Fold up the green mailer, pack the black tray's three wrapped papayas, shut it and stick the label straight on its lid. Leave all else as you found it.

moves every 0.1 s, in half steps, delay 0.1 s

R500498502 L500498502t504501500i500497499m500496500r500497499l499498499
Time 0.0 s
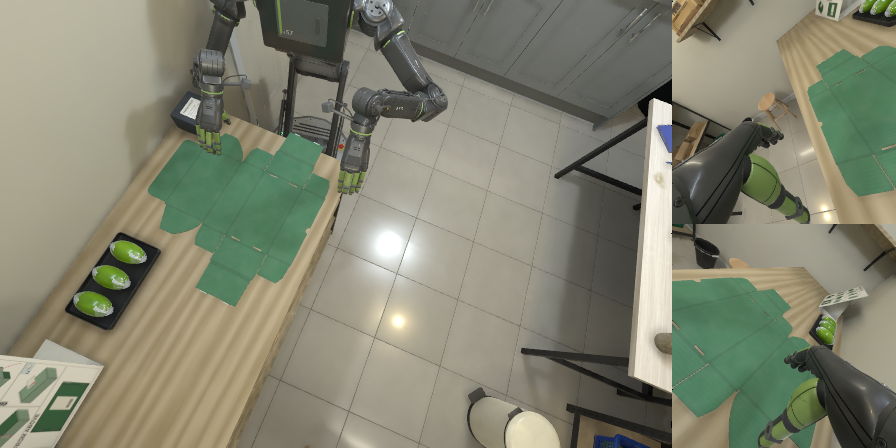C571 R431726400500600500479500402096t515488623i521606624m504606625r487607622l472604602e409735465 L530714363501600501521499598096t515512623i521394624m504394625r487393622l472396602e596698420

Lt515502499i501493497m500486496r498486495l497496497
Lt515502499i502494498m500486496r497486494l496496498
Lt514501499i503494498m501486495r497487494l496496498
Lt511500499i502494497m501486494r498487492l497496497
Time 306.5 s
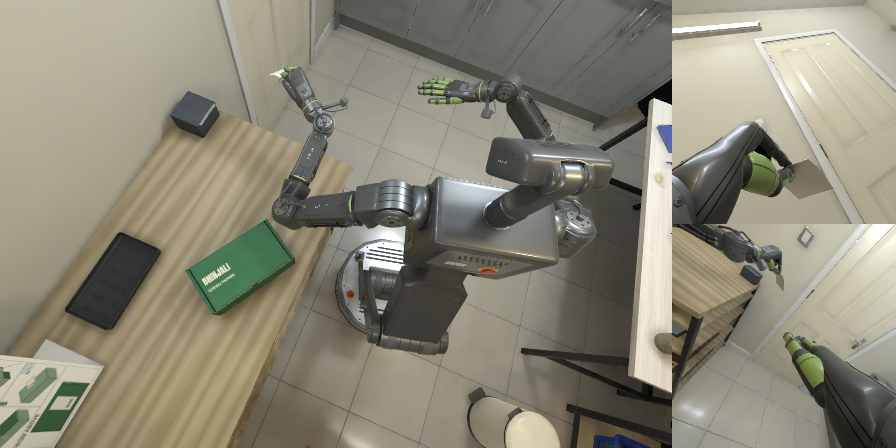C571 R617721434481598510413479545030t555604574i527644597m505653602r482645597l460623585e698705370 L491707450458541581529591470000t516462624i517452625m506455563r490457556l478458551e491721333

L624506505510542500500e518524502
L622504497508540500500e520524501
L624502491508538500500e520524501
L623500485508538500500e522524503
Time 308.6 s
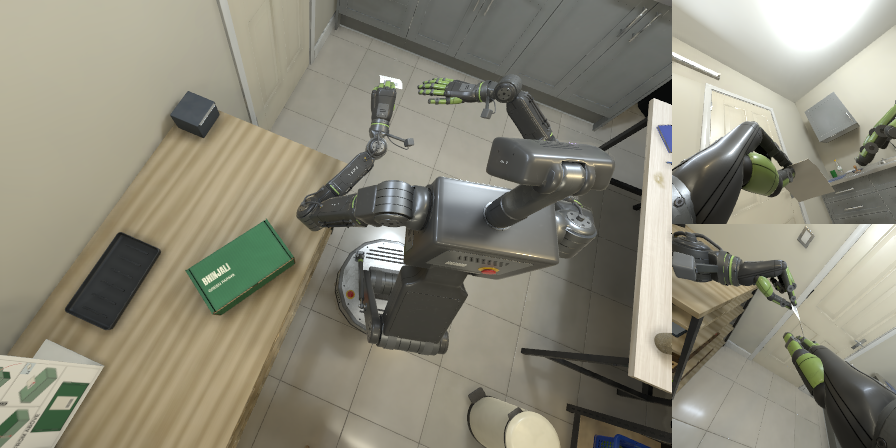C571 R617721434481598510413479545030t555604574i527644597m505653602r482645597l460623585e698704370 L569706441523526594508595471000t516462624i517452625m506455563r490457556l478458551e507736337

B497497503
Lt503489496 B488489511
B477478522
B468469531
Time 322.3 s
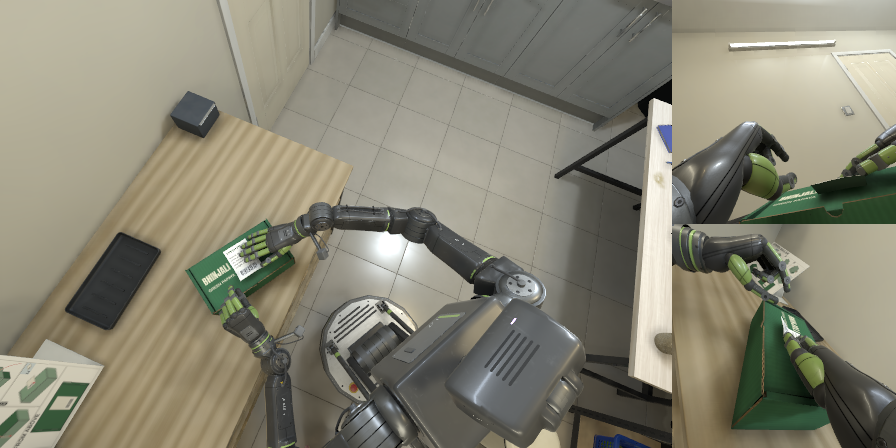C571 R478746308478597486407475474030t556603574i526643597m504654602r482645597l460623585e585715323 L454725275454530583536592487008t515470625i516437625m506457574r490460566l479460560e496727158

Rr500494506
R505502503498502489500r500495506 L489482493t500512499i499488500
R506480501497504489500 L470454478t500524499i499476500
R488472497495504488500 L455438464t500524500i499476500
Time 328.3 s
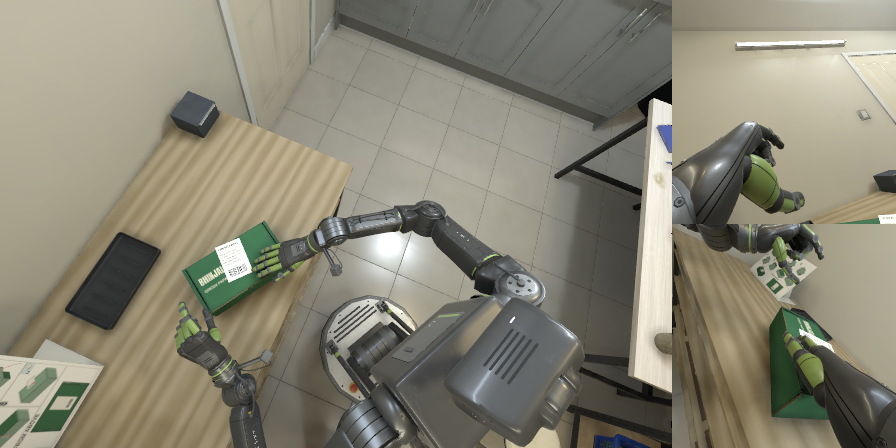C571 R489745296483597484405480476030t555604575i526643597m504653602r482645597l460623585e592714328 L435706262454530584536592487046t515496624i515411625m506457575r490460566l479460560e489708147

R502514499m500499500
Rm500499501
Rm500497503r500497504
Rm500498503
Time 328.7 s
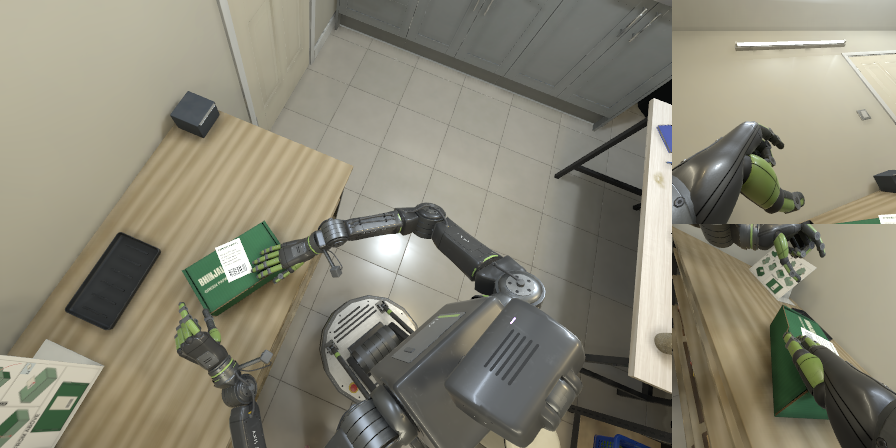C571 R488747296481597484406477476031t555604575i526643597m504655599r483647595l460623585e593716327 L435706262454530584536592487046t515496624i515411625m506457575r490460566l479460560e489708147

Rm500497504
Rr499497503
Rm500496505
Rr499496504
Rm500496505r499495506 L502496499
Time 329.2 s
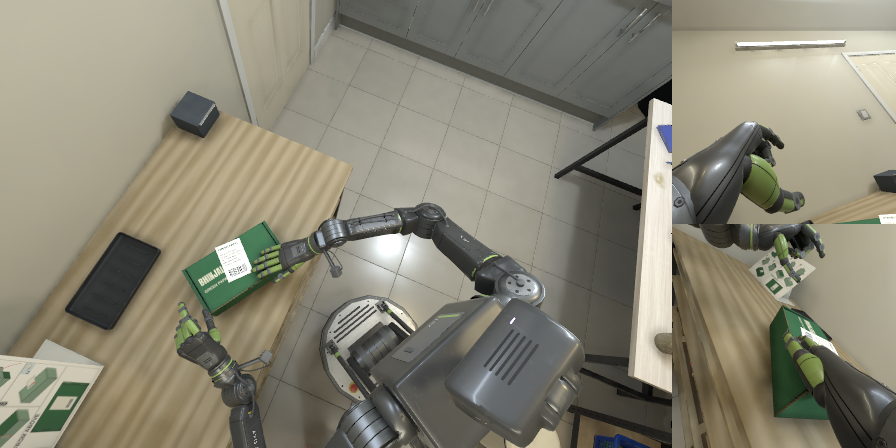C571 R488747296481597484406477476030t555604575i526643597m504655600r482647595l460623585e593716327 L435706262454530584536592487046t515496624i515411625m506457575r490460566l479460560e489708147

R504506501
Rr500495506
Rm500495505
Rr500494506
R504504499m500496504
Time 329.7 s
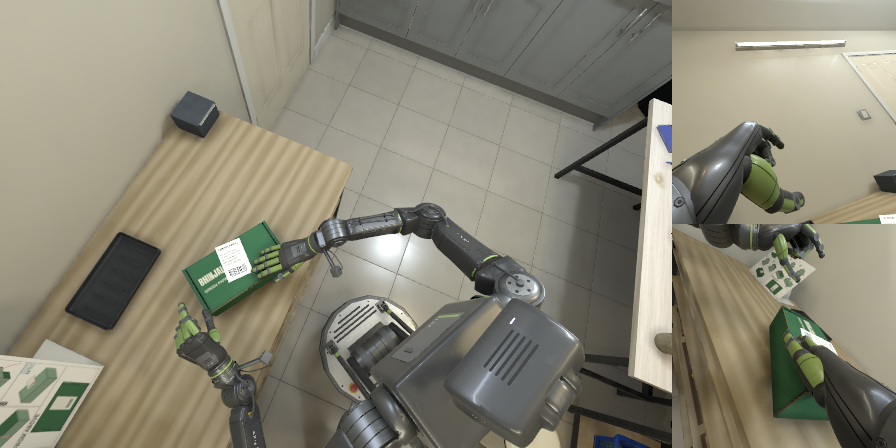C571 R488746296480597484406477476030t555604575i526643597m504654601r483646596l460623585e593716327 L435706261454530584536592487046t515496624i515411625m506457575r490460566l479460560e489708147

R504486499m500496504
R506466499m500496504
R506450501m500497503r499495505
R511442505m500502498r500502498
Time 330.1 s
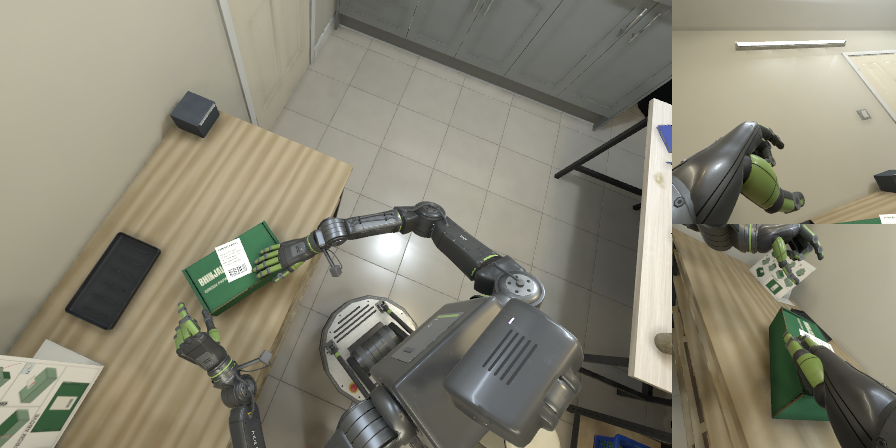C571 R488743296482597484405479476028t555604575i526643597m504650605r482641601l460623585e592715328 L435706261454530584536592487046t515496624i515411625m506457575r490460566l479460560e489708147

R529438515502498500500m500503497r500504496
R553436527504498501500m500503497r500505496
R576436541508496502500
R596434552510496502500
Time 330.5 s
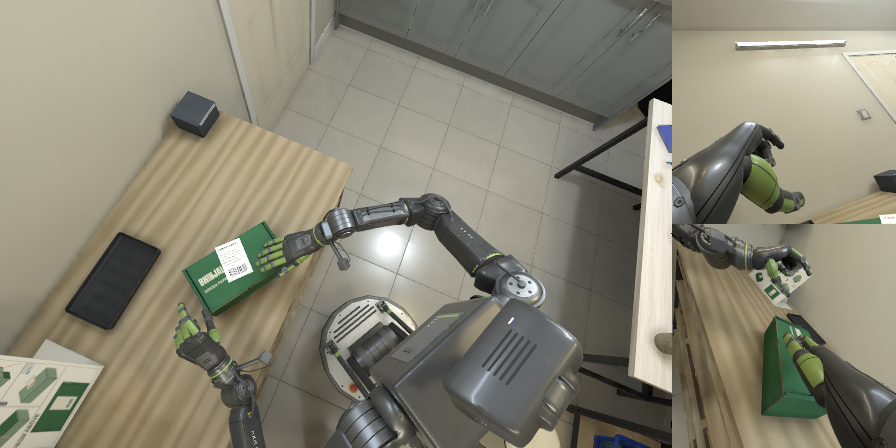C571 R496729300482597486406479474029t555604575i526643597m504653602r482645598l460623585e599708335 L435706261454530584536592487046t515496624i515411625m506457575r490460566l479460560e489708147

R616432563510496502500r500501499e605460544
R622436567510494502500r500502498
R582458543508496502500
R530486513
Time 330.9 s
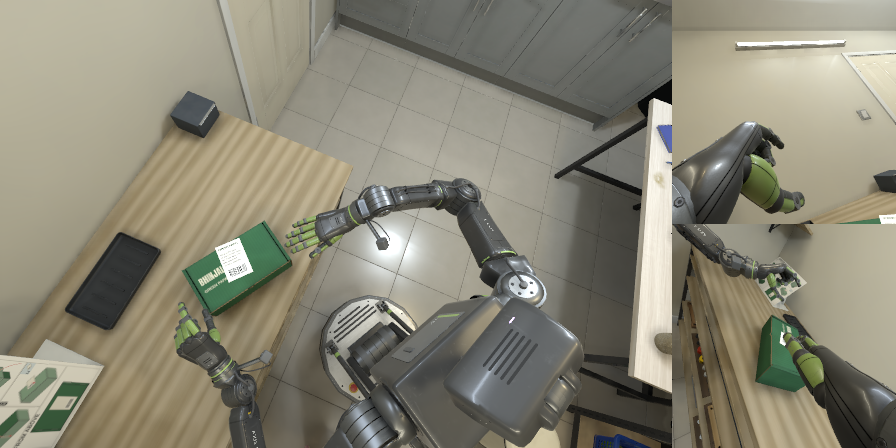C571 R517717312480598492407479470029t555604575i526643597m504653602r482646597l460623585e617702342 L435706261454530584536592487046t515496624i515411625m506457575r490460566l479460560e489708147

hold
hold
hold
hold
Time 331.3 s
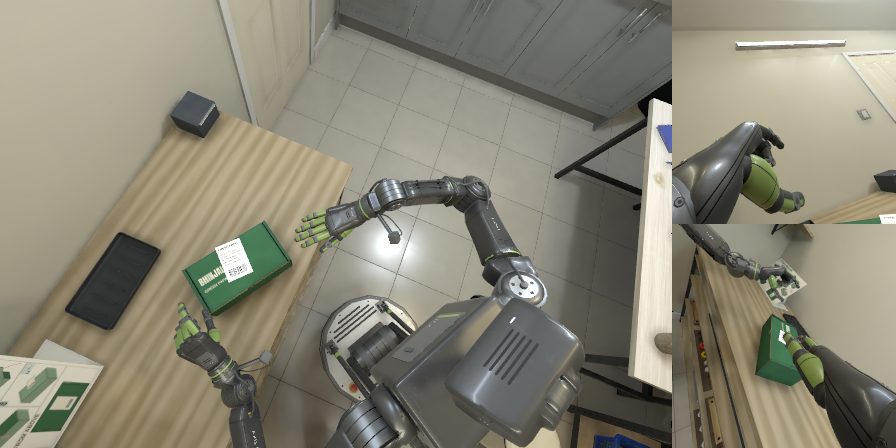C571 R520715314480598494407479469029t555604575i526643597m504653602r482646597l460623585e620700342 L435706261454530584536592487046t515496624i515411625m506457575r490460566l479460560e489708147

R506496499 L508494500
R506498501
R504498501 L504496499
hold
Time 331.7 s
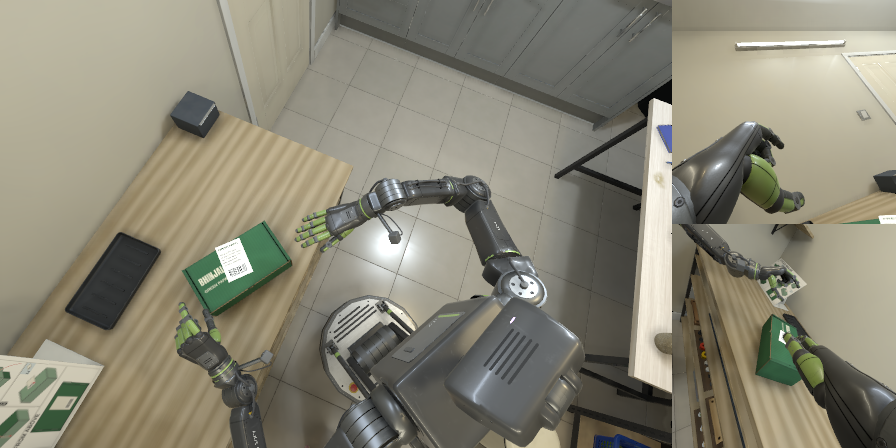C571 R521715314480598494407479469029t555604575i526643597m504653602r482646597l460623585e620700342 L435706261454530584536592487046t515496624i515411625m506457575r490460566l479460560e489708147

hold
hold
Lt505498501i500496500m500500501
Lt531480499i502482496m499501515r500500505l500501501
Lt553455487i506467489m497471545r499491535l499500516
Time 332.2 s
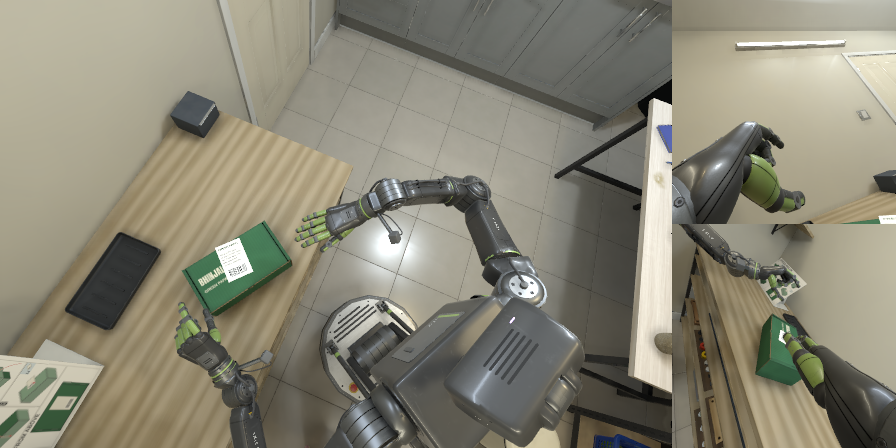C571 R521715314480598494407479469029t555604575i526643597m504653602r482646597l460623585e620700342 L435706261454530584536592487046t518494625i515408625m506457576r490460566l479461560e489708147

Lt549433468i508459480m497418543r494448554l492480540
Lt517425454i509469480m499398513r493404530l482437537
Lt488441461i506482485m501425485r494412499l482423511
Lt481467477l487444489
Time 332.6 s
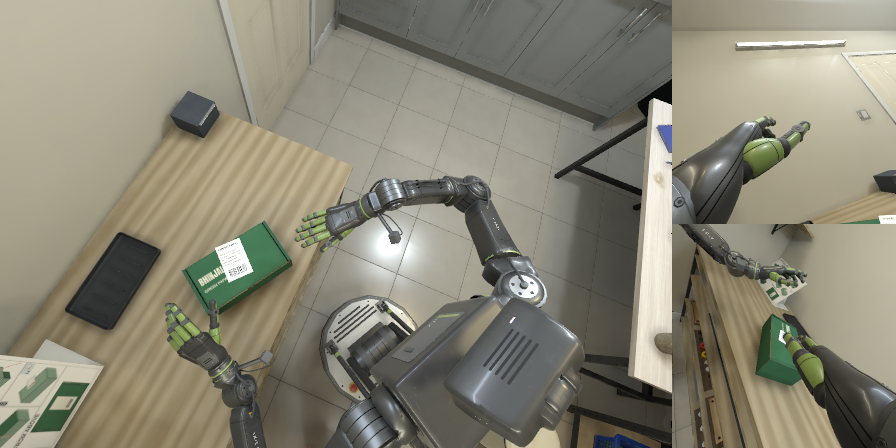C571 R521715314480598494407479469029t555604575i526643597m504653602r482646597l460623585e620700342 L435706261454530584536592487032t570408581i525363603m504359614r483375613l462405604e489708147

Lt490490494i502494494m501490491l497477486
Lt494497500i501496496m500493493r500492492l500492493
Lr500494494l501494494e507516504
Le523540508
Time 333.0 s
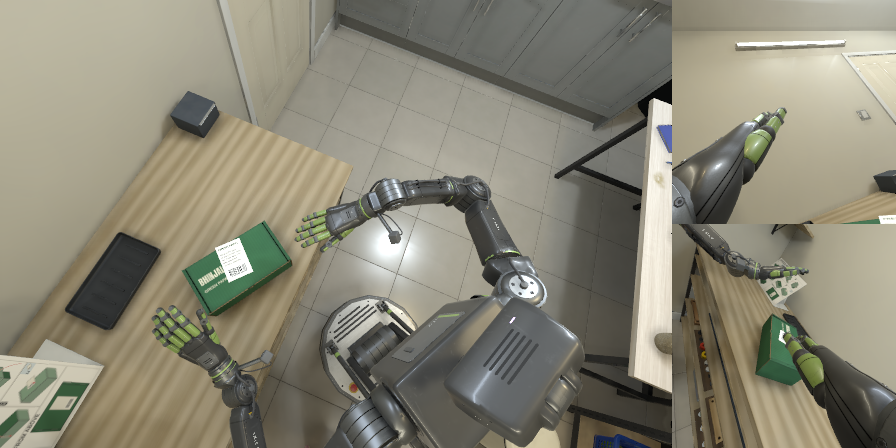C571 R521715314480598494407479469029t555604575i526643597m504653602r482646597l460623585e620700342 L435706261454530584536592487029t558397574i527357597m505348603r483359601l460381589e489708147

Lr500498498e534558512
Ll500499499e539562518
L502498499e540560522
Le537556525
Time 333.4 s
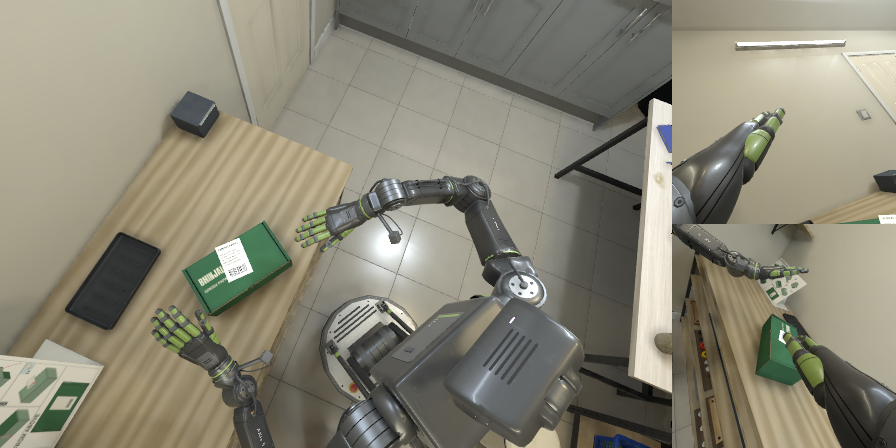C571 R521715314480598494407479469029t555604575i526643597m504653602r482646597l460623585e620700342 L435706261454530584536592487029t556396574i527357597m504347602r482356598l460377585e498721150

R490502489498500500500 L498504501494502499500e518534519
R448510461494504499500 L483518510477514494500e467466492
R407518434490506498500 L468532515462524489500
R394526427490506498500 L459540507454526487500
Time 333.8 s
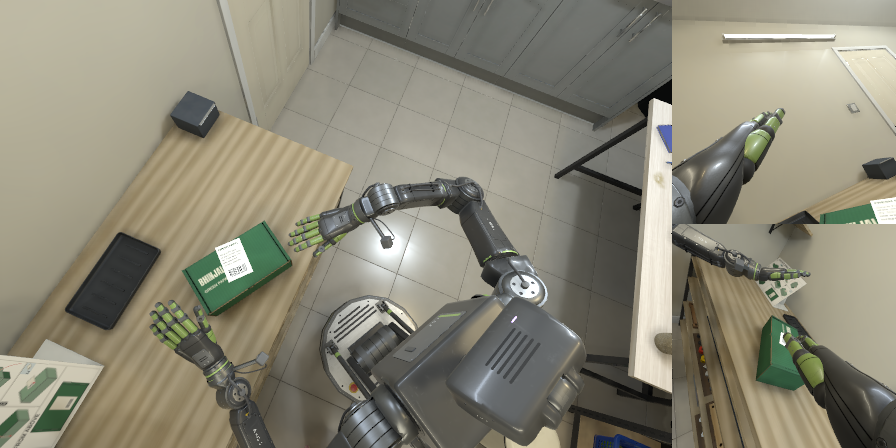C571 R510718306482598490406479472029t555604575i526643597m504653602r482646597l460623585e608702340 L432711263464545582538587469029t556396574i527357597m504347602r482356598l460377585e493716150

R401530435490506498500 L464542497452526486500
R414532446492506498500 L478538497452526486500
R427536460496504501500 L491538502451526488500
R437540472498502501500 L504542509449524490500
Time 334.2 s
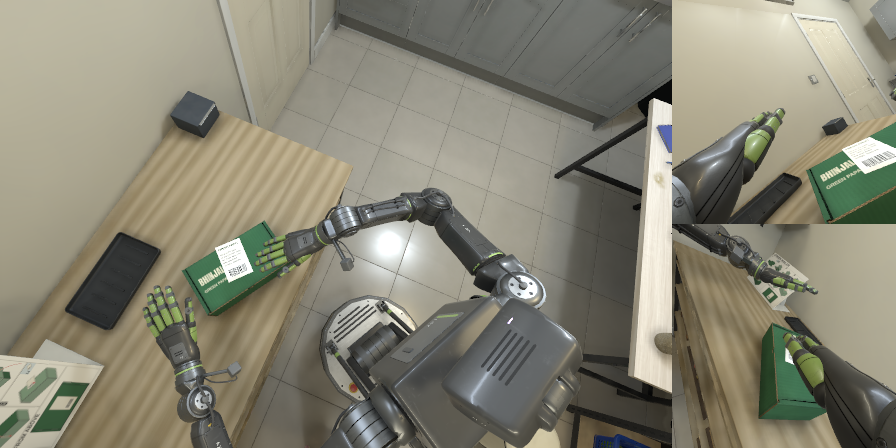C571 R490725294484597485405480477029t555604575i526643597m504653602r482646597l460623585e590706332 L426722262485574565536565434029t556396574i527357597m504347602r482356598l460377585e480697150

R443546482 L511544515449522490500
R447550491 L520546519451522490500
R455552497 L524544520455520491500
R473544502 L528538519460516494500e459396583
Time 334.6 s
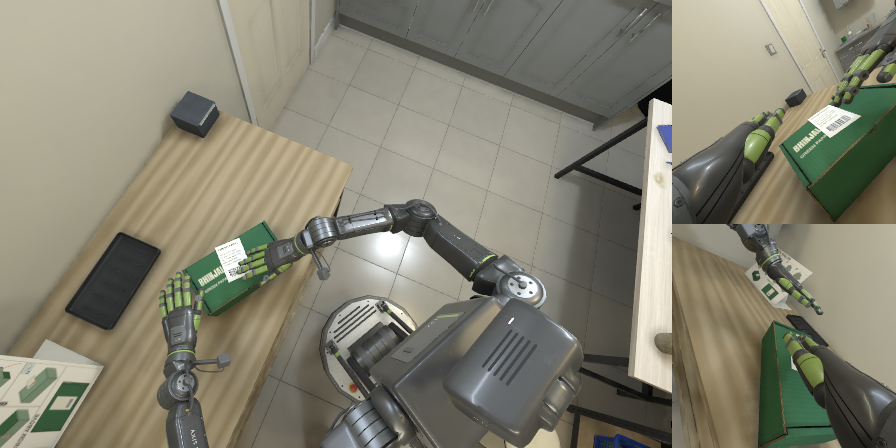C571 R478736292484597484405480477029t555604575i526643597m504653602r482646597l460623585e581709325 L430733265500594535527534410029t556396574i527357597m504347602r482356598l460377585e467669163

R491534502 L530538520470512495500e473442570
R500524500 L522542511484506498500e484484541
R503516497 L510546502e489518520
L503540497e491530510
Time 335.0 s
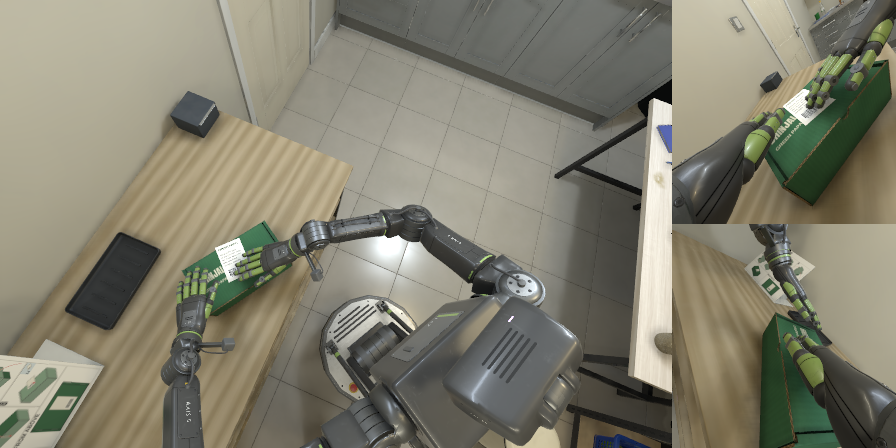C571 R476743292483597484405480477029t555604575i526643597m504653602r482646597l460623585e580712323 L434743267503598521522520405029t556396574i527357597m504347602r482356598l460377585e463663173

L500530498e494522507
L504520499e497512505
R504498501 L504512499e497510505
R503504503 L504508499m500502502e496508507
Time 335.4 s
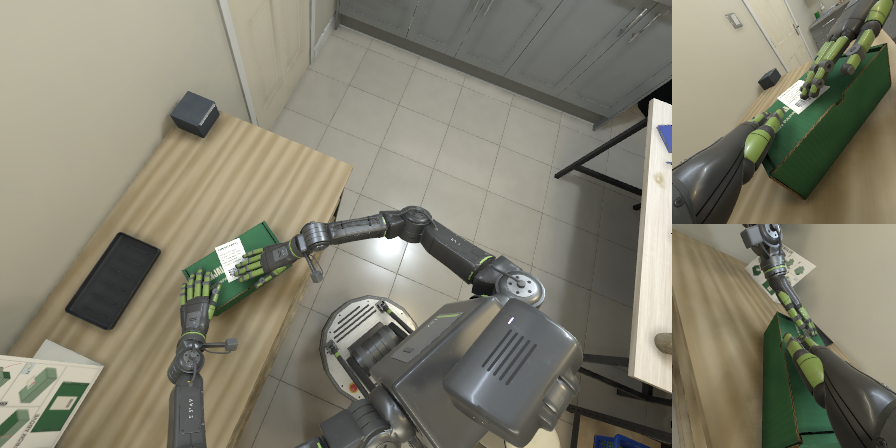C571 R476743292483597484405480477029t555604575i526643597m504653602r482646597l460623585e581712323 L433748267502597523522522405030t556396574i527357597m504344599r482354596l460377585e462666174

R501510502 Lm500503503e499500504
R502512500 Lm500503504
R502510499e499500498 Lm500503504
R502510499r501500500e500498498
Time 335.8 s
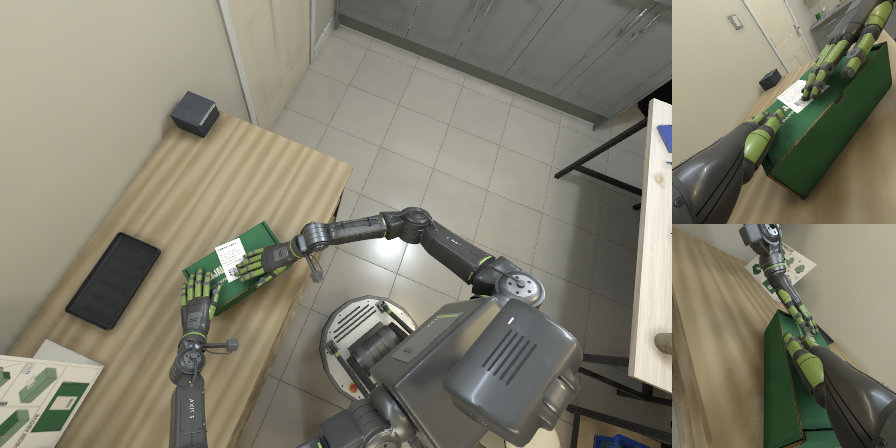C571 R476745292483597484405480478030t555604575i526643597m504654602r482646597l460623585e581713322 L433748267502597524522522405030t556396574i527357597m505344599r483354595l460377585e462667174

R502512500r500499501 Lm500504505r499502503
Rr500499501 Lm500505506
Rm500498502 Lr500503504
Rr500499500 Lm500505506r500503504
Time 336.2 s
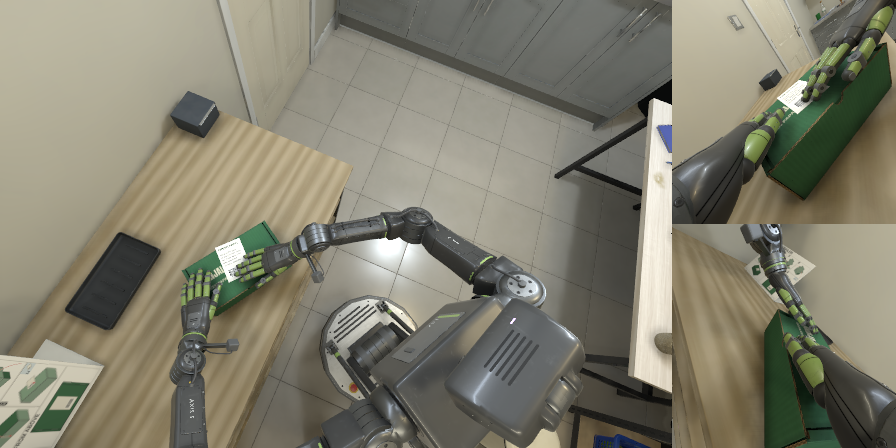C571 R476746292481597484405478478030t555604575i526643597m505654600r483646596l460623585e581713322 L434748267502597524522523405030t556396574i527357597m504345600r482354597l460377585e462667174

Rm500498503r500498502 Lm500505506
Rr500499500
R506508499r500498501 Lr500504504
R510508502499498496500m499498502r499499499 Lm500504505r500504504
R512508503499496496500m499497503r499498501
